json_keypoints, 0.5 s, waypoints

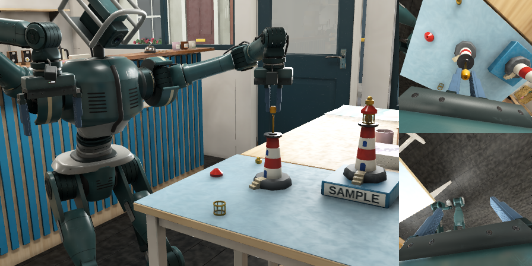R 411 -298 275, 0 0 -100, 0 -100 0, 110. L 501 343 245, 0 0 -100, 80 61 0, 20. Base. Camera 1436 -620 497, -78 57 -24, 59 80 -3
{"right": {"points": [410.9, -298.0, 394.6, 410.9, -233.0, 274.6, 410.9, -363.0, 274.5]}, "left": {"points": [500.7, 342.8, 365.1, 516.6, 354.9, 245.1, 484.9, 330.7, 245.1]}, "base": [0.0, 0.0, 0.000]}

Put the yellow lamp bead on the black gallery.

{"right": {"points": [410.8, -297.9, 394.7, 410.9, -232.8, 274.7, 410.9, -362.8, 274.7]}, "left": {"points": [500.4, 342.7, 325.1, 508.7, 348.9, 205.1, 492.8, 336.7, 205.0]}, "base": [-0.1, 0.0, 0.000]}
